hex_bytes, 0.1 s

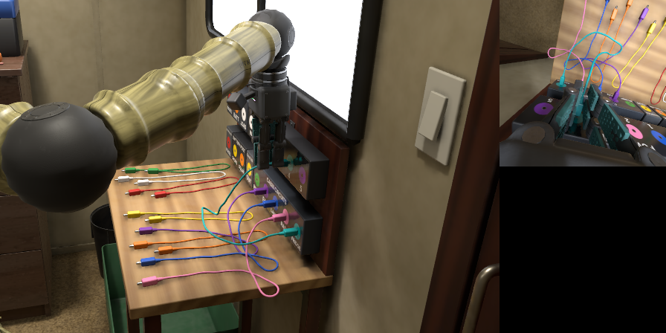R 53 398 944, 5 100 1, -31 0 95, 12. Camera 1366, 2 41 91, 100 -4 0

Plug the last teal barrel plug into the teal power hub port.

7DF80A7FF800800800FFF
